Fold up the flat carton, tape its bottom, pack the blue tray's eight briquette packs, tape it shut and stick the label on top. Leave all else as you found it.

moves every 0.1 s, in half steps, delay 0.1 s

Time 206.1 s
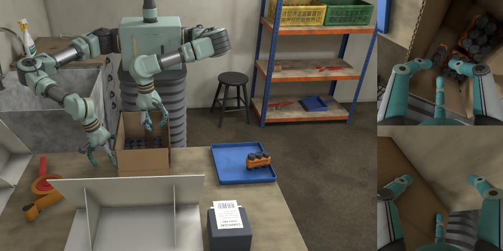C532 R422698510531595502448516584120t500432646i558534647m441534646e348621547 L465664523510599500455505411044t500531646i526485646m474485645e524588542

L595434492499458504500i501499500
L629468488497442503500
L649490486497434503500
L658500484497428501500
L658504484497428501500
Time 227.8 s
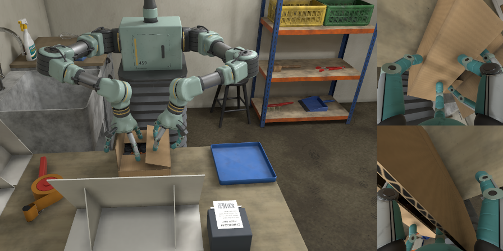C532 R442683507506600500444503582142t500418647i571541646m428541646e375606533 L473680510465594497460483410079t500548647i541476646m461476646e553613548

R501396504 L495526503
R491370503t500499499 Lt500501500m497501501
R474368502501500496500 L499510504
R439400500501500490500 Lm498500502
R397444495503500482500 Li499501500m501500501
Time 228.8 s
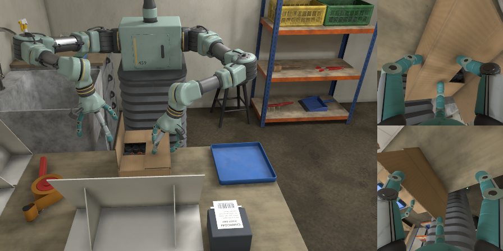C532 R418663506520598501445510583142t500418646i571541646m428541646e351598546 L472683510465594498460483410074t500544646i541477646m461479645e552616548

R527548502 Lt500501501i494503500m503500501
R549522505 Lt500502501i496502500m502499501
R563506505 Lt500503501i497501500m501498501
R571502507 Lt500504500m500498501
R573512508 Li498501500
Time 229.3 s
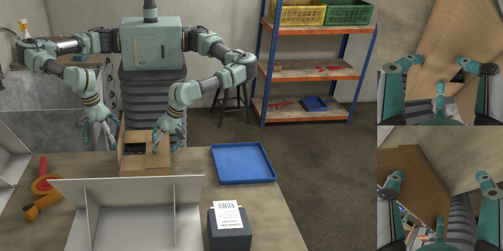C532 R424670506521598502444510583142t500418646i571541646m430542647e353602544 L472683510465593497460482410074t500544646i541476647m461480646e552616548

R573526508 Lt500504500m499498501
R571538507t500499500 Lm499498501
R563548507 Li498501500
R548554507m496496499
R532554504m496495499
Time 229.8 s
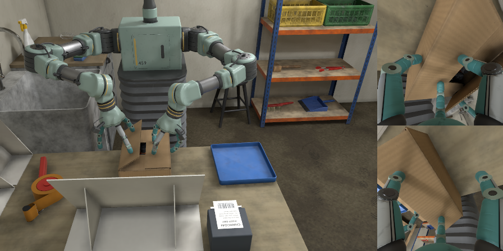C532 R437677507521598502445510583142t500418646i571541646m432544647e362605538 L472683509465594498460483410077t500548646i542476647m461479645e552616548

R516548503m496495499 Lt500501500i499501500
R506532502m498496500 L503504503
R497510501 L505496504
R489482501m500497501 L513478504
R479454500m501498502 L522454505t500499500m499497501
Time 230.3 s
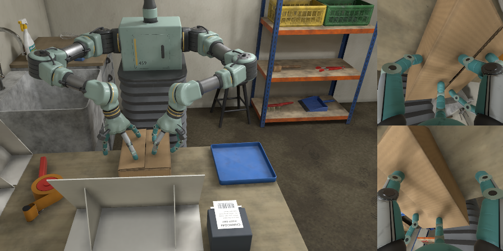C532 R439683507521598501445511583142t500417646i571541646m426540645e365610536 L473683510465594498460483410078t500549646i541476647m460480646e552616548

R475440501t500501501m502499502 L527438506
R474440502m504499502 L527440506i501499500m500496501
R482454503m505499502 L519454506
R489472503m505500502 L511472504
hold
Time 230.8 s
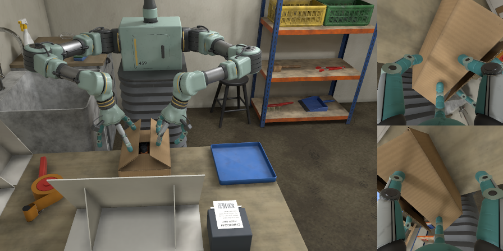C532 R435673507521598502445511583142t500418647i571541646m428539647e361604539 L477673510466594497460483410080t500548646i541476647m459476647e556610550

Rm503500501
Rt500500499m502501500 Lm500501500
hold
hold
Rm499500499
R499498502
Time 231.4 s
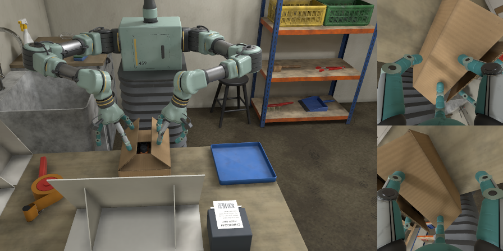C532 R435672507521598502445510583142t500418646i571541646m431541648e361603539 L477672510466594497460483410080t500548646i542476647m458476647e556609550

hold
Rm498501499
R499498502
Rm498500499
hold
Rm498500500
R497494503t500505500i495497500m504497500 L503494503t500504500i504498500m496498499
R487476502t500506500m505497500 L516476503t500513501i511494500m489494500
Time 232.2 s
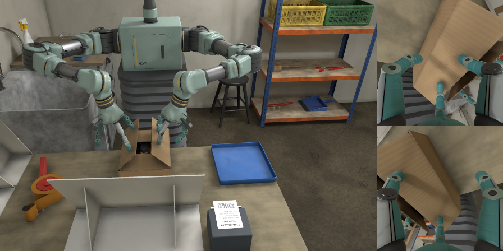C532 R434673507521598502445510583142t500418646i571541646m429541646e361603539 L477672510466594497460483410080t500548646i542476647m458476647e556609550

R470454501t500505500i495497500m505497500 L532452506t500520501i518490500m482490500
R447426494497496501500t500503501i495498501m504498501 L557420511498500499500t500524500i522488500m478487500
R428412482493488502500t500512503i483490504m517490504 L578400518497500497500t500521499i520489499m481488499
R416424459484472505500t500502501i495497501m505497501 L595396532495500496500i512493499e565434560
R410448439477458507500t500509502i487492502m514492502 L605406545494500494500t500505500
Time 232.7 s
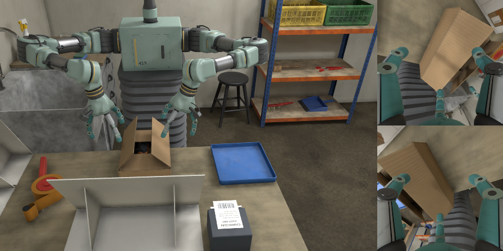C532 R426661504520598500442512580119t500430648i557533649m442533649e356598543 L487660511466594496460482410141t500579647i568461647m432461647e562603555

R409474422470446509500t500495498i509505498m492505498 L611418555492500493500t500502500
R408486411465442510500t500495498m491505498 L612426558492500493500
R410492407463438512500 L613428560492500493500
R408492406463438512500 L613428560492500493500
R407492408462436513500 L613428562490500491500
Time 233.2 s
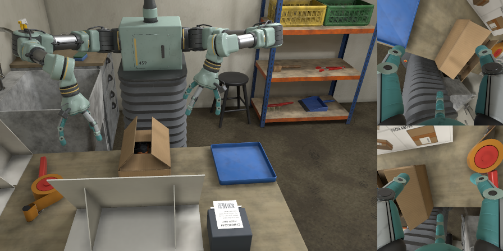C532 R407657487517598486416522549131t500426647i564537647m436537647e350594548 L510644522470595490459478411142t500582646i571459646m429459646e578593572

R405492410463438512500 L611428562490500491500
R405492408463436512500 L611428562490498491500
R408492411463438512500 L607430559492498493500
R419494423467446511500 L593440552494500494500
R437496441474458509500 L573454542495500494500
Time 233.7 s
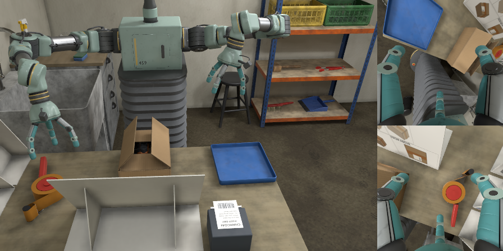C532 R389655467520593470402521502133t500425646i564537647m436537647e346598549 L532629534475595483459474413142t500582646i571459646m429459646e591590594

R461496463482474505500 L544472526
L521484513499500497500
R493496496496496501500
L501496503
hold
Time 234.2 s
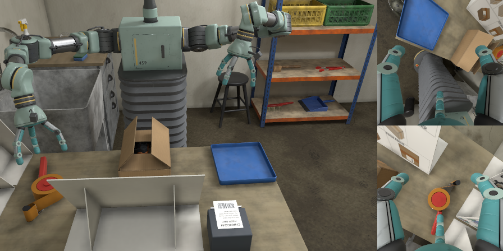C532 R382655461522591464403518485133t500425646i564537647m436537647e345601549 L540625538477596481458473413142t500582646i571459646m429459646e594591602

hold
B497504498
B490514492
R503496505 B482526486
B477534482
B478533483
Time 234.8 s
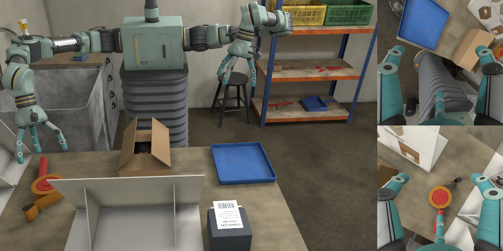C532 R382656465522591464403519488133t500425646i564537647m436537647e348600556 L541625539478596482456474414142t500582646i571459646m429459646e598591604

B484523488
hold
hold
hold
hold
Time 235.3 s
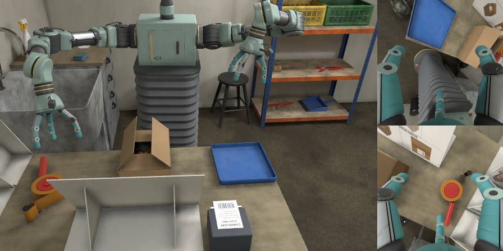C532 R388654477520591462402517491133t500425646i564537647m436537647e356601566 L551625545476595482454473416142t500582646i571459646m429459646e606590605

hold
hold
hold
hold
hold
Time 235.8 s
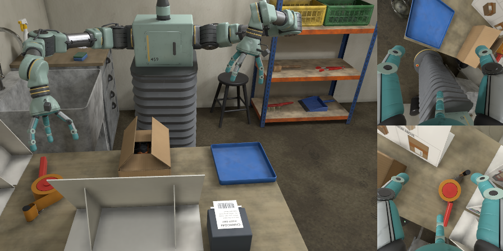C532 R387654477520590462402518491133t500425646i564537647m436537647e355600567 L549625545476596482453473416142t500582646i571459646m429459646e606591606

hold
hold
hold
hold
Rt500511502i492496501m497502500
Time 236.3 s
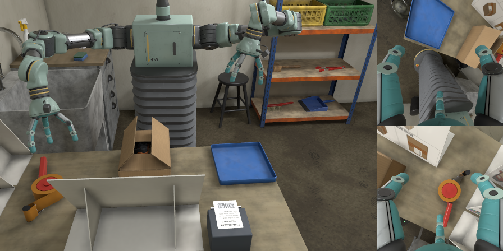C532 R386655476520591463402518491133t500425646i564537647m436537647e355601567 L548625544477596483453473416142t500582646i571459646m429459646e606590606

R501498503t500529504i481489503
Rt500529504i481489503
Rt500522501i484491501
Rt500512498i490494499
Rt500507498i493496498
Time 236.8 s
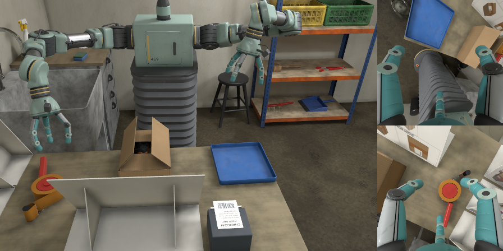C532 R387655476520591463402518491101t500455651i545526650m433539647e355601567 L549625544476596483453473416142t500582646i571459646m429459646e606590606

Rt500507497i494497498
Ri496498498
L499498502
hold
hold
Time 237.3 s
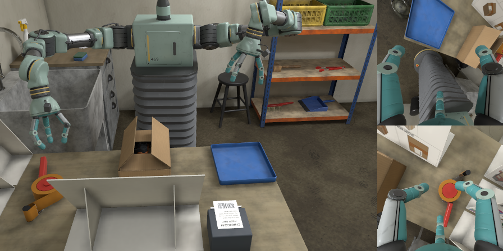C532 R387655476520591463402518491087t500466647i536521647m433539647e355601567 L549625544476596483453473416142t500582646i571459646m429459646e606590606

R486512510505500504500
R471530520512498510500
R448560534523496520500
R431582546530494526500
R419596552536494532500
R416602555538494533500
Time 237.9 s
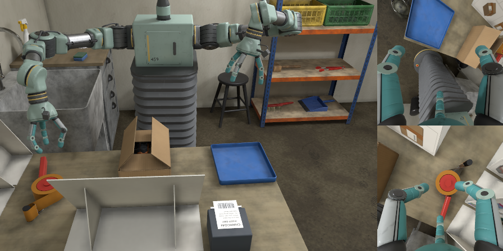C532 R380663480513595472401510491087t500466647i536521647m433539647e356602566 L549625544476596483453473416142t500582646i571459646m429459646e606590606

R414602555538494533500
R421602553534494532500
R437596541528494525500
R457592531519496519500
R478584518
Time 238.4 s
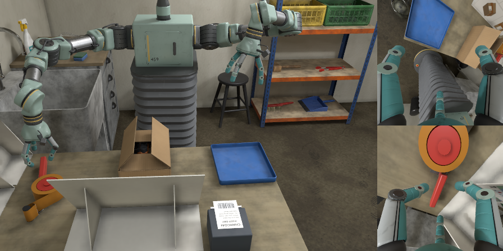C532 R363685491492600497401492486087t500466647i536521647m433539647e360608562 L549625544477596483453473416142t500582646i571459646m429459646e606590606

R489580509
R498568506
R503556505
R506540506
R511526505
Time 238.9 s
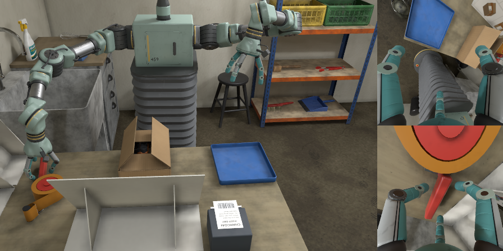C532 R360701493488599502402488485087t500466647i536521647m433539647e363618559 L549625544477596483453473416142t500582646i571459646m429459646e606591606

R511512505
R511504505
hold
hold
Rm499500500
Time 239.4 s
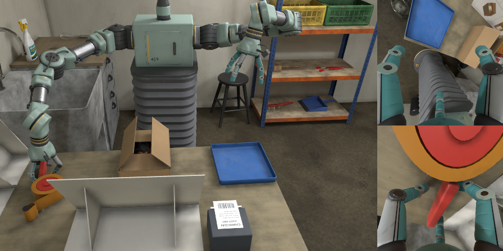C532 R362705494488599501402488485087t500466647i536521647m433539647e363620559 L549625544476596483453473416142t500582646i571459646m429459646e606591606

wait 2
Rt500513502m499499500
Rt500520497m500498499
Rt500528488
Rt500530482m501499500
Rt500525483
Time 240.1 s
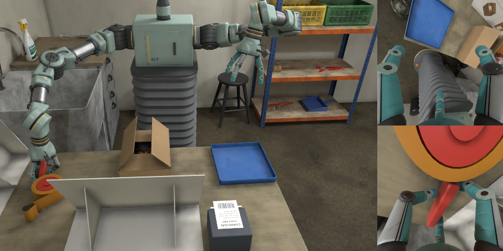C532 R362705494488599501402488485071t500490641i536521647m432539646e363620559 L549625544476596483453473416142t500582646i571459646m429459646e606591606

Rt500522483i499499500m500500501
Rt500521481i499492499m501497502
Rt500521480i498484499m501493503
Rt500520481i495480498m503487504
Ri490477497m505481505
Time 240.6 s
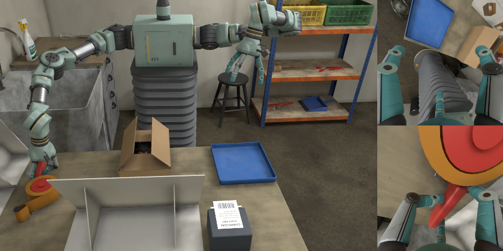C532 R362705494488599501402488485072t500502634i537529647m430545645e363620559 L549625544477596483453473416142t500582646i571459646m429459646e606591606

Ri489477496m508478504
hold
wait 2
R501494503
R501492503
hold
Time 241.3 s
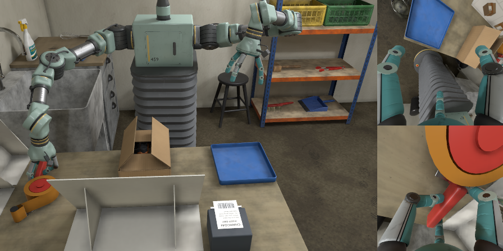C532 R362705494488599502402488485068t500501635i535531647m431537646e364620559 L549625544476596483453473416142t500582646i571459646m429459646e606591606

hold
hold
R510488509501504498500
R519484519503508497500
R534474532508516494500
R546468541511520493500
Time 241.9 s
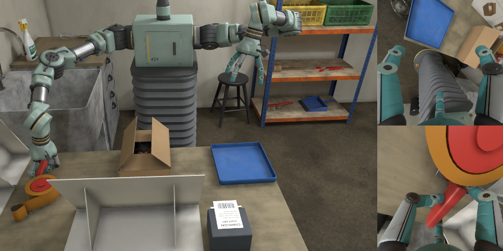C532 R363704495488599504401489487068t500501635i535531647m431536646e364619559 L549625544477596483453473416142t500582646i571459646m429459646e606591606

R555460546511524493500
R556460549511526491500
R557458547513528492500
R557458545514528488500
R562456538515530486500
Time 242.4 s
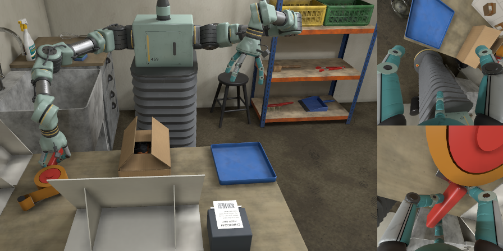C532 R374697505495599515400495504068t500501635i535531647m431536646e361614560 L549625544476596483453473416142t500582646i571459646m429459646e606591606

R561454532515532484500
R563452528515536484500
R559450525516538482500
R556448522517540480500
R553448519517540478500
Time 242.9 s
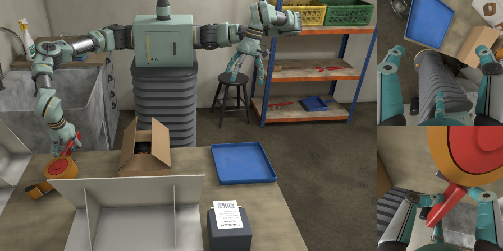C532 R387689511511596527404504528068t500501635i535531647m431536646e361611560 L549625544476596483453473416142t500582646i571459646m429459646e606591606

R548446515516542476500
R543448511514542475500
R535448509513544473500
R529450507511544472500
R523452507509544471500
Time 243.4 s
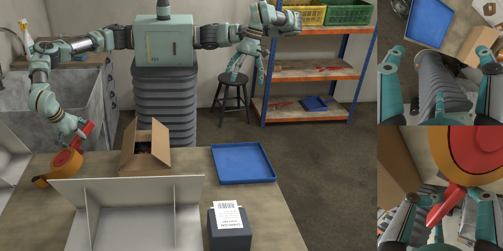C532 R397679513536588531418514556068t500501635i535531647m430535646e359611562 L549625544476596483453473416142t500582646i571459646m429459646e606591606

R517454507509542471500
R510454507507542471500
R504456508505544470500
R496458511503544471500
R491462514501544471500i501485499m503506500
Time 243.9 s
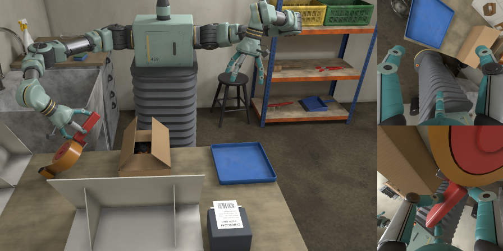C532 R401670514562576521443524579068t500501635i535531647m430535646e351613569 L549625544476596483453473416142t500582646i571459646m429459646e606591606

R488464519499544470500i498482499m504510500
R485464521497544470500i494479498m505511500
R482466526494544471500i489477497m506501502
R478470531492544470500i489477497m506488505
R476472537490544472500i489477497m507479506
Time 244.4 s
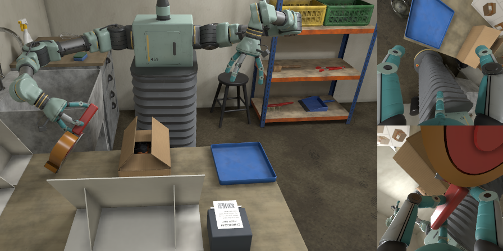C532 R399663516580560498476533591077t500505633i537531646m432552644e338618584 L549625544476596483453473416142t500582646i571459646m429459646e606591606

R475472540490544472500
R474470544488544471500
R474470551487544473500
R474470557485544474500
R477468562482542476500
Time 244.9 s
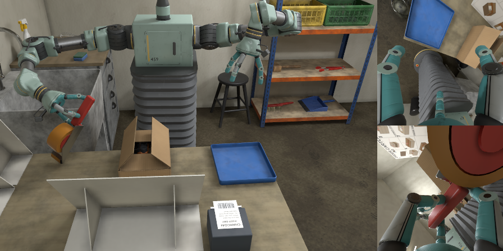C532 R394658524585542469513541590073t500504634i536532646m432543646e328620608 L548625544477596483453473416142t500582646i571459646m429459646e606590605

R477468566481542475500
R481466569480542477500
R483468574479544479500e495474618 Le499502496
R486470577479544479500
R490472581479544481500
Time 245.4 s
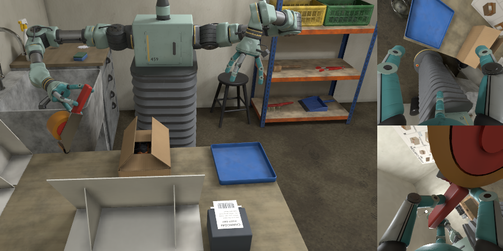C532 R389651536577521440546547575073t500504634i536533646m432543646e324614633 L548625544477596483453473416142t500582646i571459646m429459646e606591605

R492476579478542483500
R497480570481536486500
R502486555485526489500
R504490535489516495500
hold
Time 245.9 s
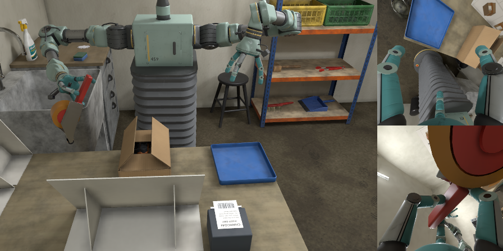C532 R387647550560505420569549554073t500504634i536533646m432543646e327621658 L549625544477596483453473416142t500582646i571459646m429459646e606591605

R501494504496502501500
R501494503
hold
hold
hold
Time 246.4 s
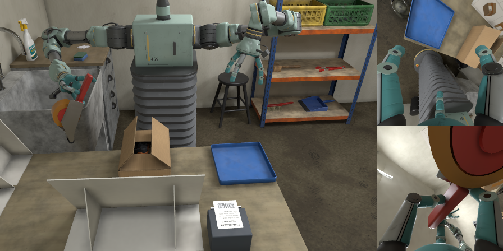C532 R387647551558502419570549552073t500504634i536533646m432542646e328624661 L549625544477596483453473416142t500582646i571459646m429459646e606591605

hold
R501498503
R501498503
hold
hold
R508484488502494501500 L477504506502496501500
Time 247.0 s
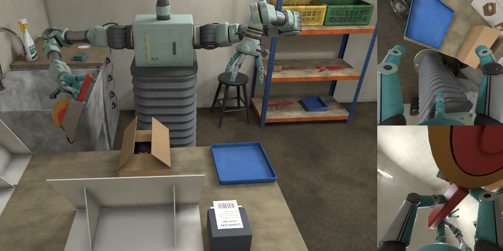C532 R387647551558502419570549552073t500504634i536533646m432542646e328624661 L549625544477596483453473416142t500582646i571459646m429459646e606591605

R516470467505488497500 L449510509501492503500
R529450440508478496500 L407518511503486503500
R539436416511472493500 L375524511505480506500
R547426404512466489500 L353528515506476506500e447474414
R550422398512464487500 L345530519506476508500e435474406
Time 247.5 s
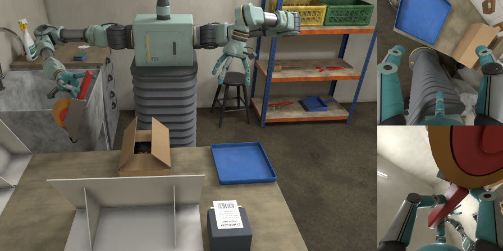C532 R392640541568504427564545562072t500504634i536533646m432542646e325618649 L533628545477596483461474412142t500582646i571459646m429459646e603589598

R552420399512464487500 L345530521506476508500e422474400
R552418399512466487500 L344532523506474508500
R552418399512466489500 L345532521506474508500
R550418398514466490500 L345532521505474510500
R551418396514464490500 L345532519505474510500
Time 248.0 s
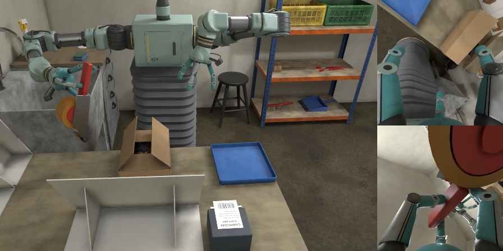C532 R403624520585503447549532581072t500504634i536533646m432542646e325616619 L501635548476595482478477405142t500582646i571459646m429459646e586584578

R553420397514464490500e556482341 L343530518505474510500
R554420400512464487500e572472342 L345530519506474508500
R554420400512466487500 L345530521506476508500
R554420401512466489500 L349532522506476508500
R552420405512468489500 L353528521504476508500
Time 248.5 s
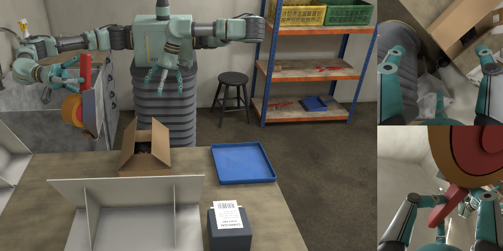C532 R413609499596499471529520594072t500504634i536533646m432542646e336613588 L469642551474595482497480402142t500582646i571459646m429459646e557583558

R546430418511472491500 L373524517504478508500
R539444437509478492500 L399520515502484507500e392512477
R525462462506486495500 L438512510501490504500
Ri498482500 L470504509
R506488500i493479499 L492498506499498502500
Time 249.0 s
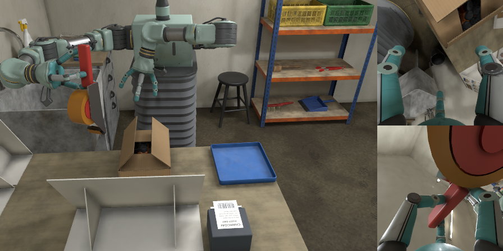C532 R420598484599495488513512598072t500504634i536533646m432542646e357607564 L446647553473594481510483402142t500582646i571459646m429459646e531585551

Ri490477498
Ri489477497
hold
Ri489477497
R505496504498500499500
